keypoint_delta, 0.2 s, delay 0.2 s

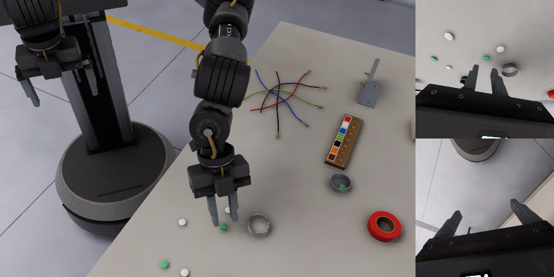R -309 531 591, 0 100 0, 96 0 28, 110. L 26 670 375, 12 91 -40, 96 0 28, 28. Camera 716, -1 75 66, 100 1 0

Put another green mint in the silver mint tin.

R500500500 L500529499
